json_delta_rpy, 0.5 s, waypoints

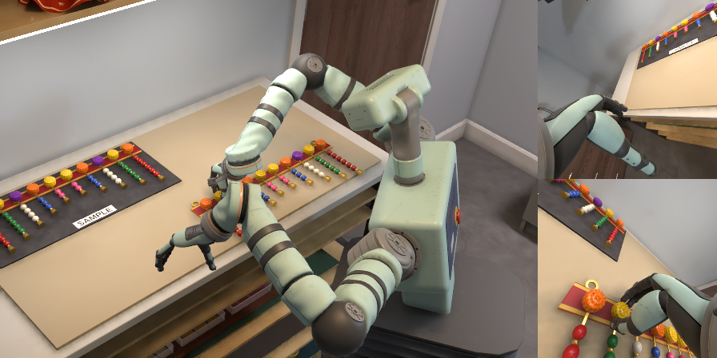R 543 -31 36, 0 0 -100, 65 -76 0, 29, tips 13 17 105, 18 58 106, 4 59 106. L 476 374 181, 0 0 -100, -96 -29 0, 81, tips 13 10 103, 18 -89 104, 3 -90 105. Base. Camera 112 1371 1227, 17 -77 -61, -96 -28 9

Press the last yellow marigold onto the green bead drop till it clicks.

{"right": {"position": {"x": -13.6, "y": -16.9, "z": 64.5}, "rotation": {"roll": 0.2, "pitch": 0.2, "yaw": 0.3}, "grip": 0.51, "thumb": {"thumb_x": 0.0, "thumb_y": -4.9, "thumb_z": 0.0}, "index": {"index_x": 0.0, "index_y": 7.6, "index_z": 0.0}, "middle": {"middle_x": 0.0, "middle_y": 5.5, "middle_z": 0.0}}, "left": {"position": {"x": 0.3, "y": 0.1, "z": -0.2}, "rotation": {"roll": -0.1, "pitch": 0.0, "yaw": -0.2}}, "base": {"forward": 0.3, "left": 0.0, "turn_left": 0.0}}
